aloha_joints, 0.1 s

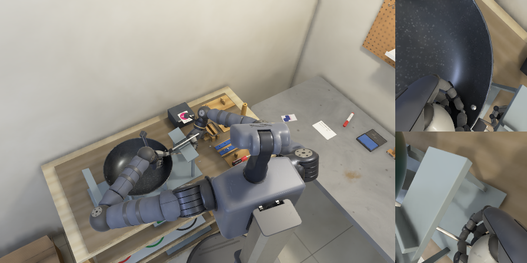R joints 64 3 -78 46 106 -80 26, 481 81 95, -88 26 -39, 47 50 -73, 0, tips 17 42 105, 19 56 107, 7 45 63, -11 43 56, -22 42 51. L joints 32 69 -45 124 67 -61 133, 461 208 165, 19 -83 -52, -33 -55 77, 1, tips 18 -34 105, 19 -55 107, 6 -45 63, -10 -42 56, -22 -42 51. Torso joints 729. Base. Camera -417 386 1478, 58 -22 -78, -33 -94 2
[0.555, 1.206, -0.792, 2.166, 1.166, -1.072, 2.318, 0.01, 0.018, -0.034, 0.105, 0.019, -0.055, 0.107, 0.006, -0.045, 0.063, -0.010, -0.042, 0.056, -0.022, -0.042, 0.051, 1.109, 0.060, -1.354, 0.807, 1.845, -1.400, 0.459, 0.00, 0.017, 0.042, 0.105, 0.019, 0.056, 0.107, 0.007, 0.045, 0.063, -0.011, 0.043, 0.056, -0.022, 0.042, 0.051, 0.729, 0.000, 0.000, 0.000]

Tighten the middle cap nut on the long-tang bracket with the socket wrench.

[0.554, 1.208, -0.792, 2.164, 1.168, -1.070, 2.314, 0.06, 0.018, -0.031, 0.106, 0.019, -0.058, 0.108, 0.006, -0.044, 0.063, -0.010, -0.041, 0.056, -0.021, -0.042, 0.051, 1.107, 0.060, -1.353, 0.805, 1.843, -1.398, 0.459, 0.00, 0.022, 0.064, 0.090, 0.028, 0.026, 0.075, 0.007, 0.045, 0.063, -0.010, 0.043, 0.056, -0.022, 0.042, 0.051, 0.729, 0.000, 0.000, 0.000]
